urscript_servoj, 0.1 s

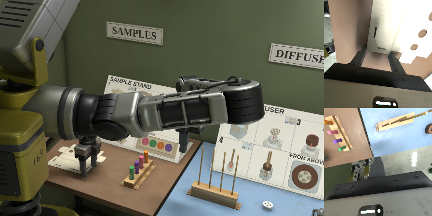R joints 32 109 -39 131 98 -75 46, 273 -390 227, 0 0 -100, -29 -96 0, 0. L joints 82 -1 -122 76 -90 58 -25, 410 -31 12, 0 0 -100, 97 -24 0, 63. Torso joints 472. Base. Camera -652 -402 782, 91 8 -41, 11 -99 5
servoj([0.5503, 1.8964, -0.6777, 2.2850, 1.7187, -1.3149, 0.7971]) # right
rq_move(255) # right
servoj([1.4373, -0.0097, -2.1263, 1.3257, -1.5703, 1.0061, -0.4421]) # left
rq_move(109) # left
set_torso([0.472])
set_base([0.000, 0.000, 0.0000])

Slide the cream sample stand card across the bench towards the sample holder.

servoj([1.3975, -0.1318, -2.0956, 1.1832, -1.5444, 1.0434, -0.4883]) # left
rq_move(117) # left
